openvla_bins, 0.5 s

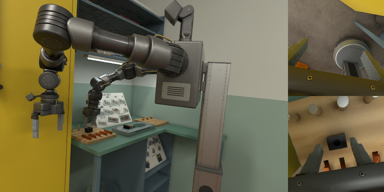R -375 192 1255, -24 95 20, 58 -2 81, 56. L -392 144 753, -8 99 9, 33 -6 94, 110. Base. Camera 409, 8 -99 -9

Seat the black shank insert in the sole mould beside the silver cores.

127 138 130 128 128 128 130 128 128 128 128 128 128 255 128 128 128
